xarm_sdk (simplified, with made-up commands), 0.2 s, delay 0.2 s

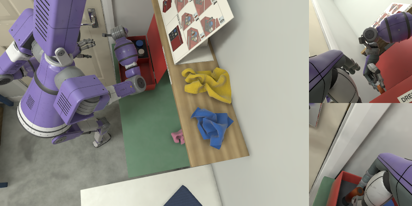R 477 149 106, 0 0 -100, 72 69 0, 6, tips 15 31 124, 16 59 126, 7 45 63, -10 43 56. L 285 200 101, 90 -22 -37, -36 9 -93, 96, tips 15 12 123, 21 -106 124, 4 -106 125, -13 -107 122. Base. Camera 43 -539 1113, 30 21 -93, 76 -64 11
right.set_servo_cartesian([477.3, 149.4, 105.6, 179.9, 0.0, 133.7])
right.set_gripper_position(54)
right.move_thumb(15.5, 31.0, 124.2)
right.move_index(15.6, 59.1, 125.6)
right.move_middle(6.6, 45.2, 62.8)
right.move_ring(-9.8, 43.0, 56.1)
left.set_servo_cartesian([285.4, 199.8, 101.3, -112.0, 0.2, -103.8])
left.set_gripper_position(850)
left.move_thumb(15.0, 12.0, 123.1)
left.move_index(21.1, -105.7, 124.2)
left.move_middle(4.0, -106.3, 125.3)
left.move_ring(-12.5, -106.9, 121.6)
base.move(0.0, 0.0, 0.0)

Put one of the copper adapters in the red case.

right.set_servo_cartesian([479.8, 148.6, 94.3, 179.9, 0.0, 133.7])
right.set_gripper_position(0)
right.move_thumb(16.5, 45.0, 120.3)
right.move_index(17.9, 44.7, 120.6)
right.move_middle(6.6, 45.3, 63.4)
right.move_ring(-9.8, 43.1, 56.1)
left.set_servo_cartesian([285.3, 199.9, 101.6, -112.0, 0.2, -103.8])
left.move_middle(4.0, -106.2, 125.3)
